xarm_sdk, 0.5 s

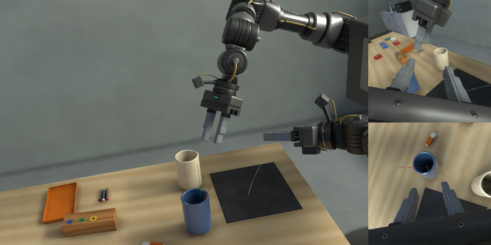R 670 -38 237, 47 25 -84, 30 -95 -12, 41. L 545 71 257, 63 -75 -20, -75 -52 -41, 50. Camera 1015 904 812, -25 -85 -46, -93 34 -12
right.set_servo_cartesian([669.7, -37.9, 236.5, -172.1, -31.6, 13.5])
right.set_gripper_position(313)
left.set_servo_cartesian([545.4, 70.9, 256.5, -115.5, -62.8, -116.7])
left.set_gripper_position(385)

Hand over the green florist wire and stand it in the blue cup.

right.set_servo_cartesian([667.2, -39.1, 237.3, -172.1, -31.6, 13.5])
left.set_servo_cartesian([545.8, 71.7, 256.6, -115.5, -62.9, -116.6])
